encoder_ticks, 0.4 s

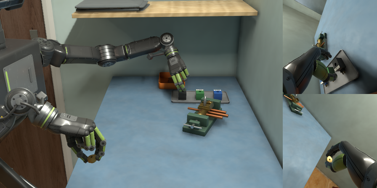R joints 42 60 -19 125 58 -78 19, 484 -267 163, 31 -3 -95, 88 38 27, 15, tips 15 31 124, 24 59 125, 6 63 126, -10 43 56, -22 42 51. L joints 61 54 -30 49 94 -84 -103, 579 487 64, 43 7 -90, -20 98 -2, 61, tips 15 -9 124, 24 -84 126, 6 -85 125, -10 -40 66, -21 -39 60. Torso joints 331. Base. Camera 833 -921 653, -28 87 -40, 96 29 -3
2530,2727,1829,3474,2703,1158,2263,15,15,31,124,24,59,125,6,63,126,-10,43,56,-22,42,51,2739,2663,1706,2603,3120,1090,876,61,15,-9,124,24,-84,126,6,-85,125,-10,-40,66,-21,-39,60,331,0,0,2048

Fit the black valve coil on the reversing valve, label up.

2530,2727,1829,3474,2702,1158,2263,0,16,43,120,22,54,124,6,54,123,-10,43,56,-21,42,51,2708,2655,1714,2594,3123,1112,853,50,15,-15,124,24,-79,126,7,-80,125,-10,-40,65,-21,-39,59,331,0,0,2048
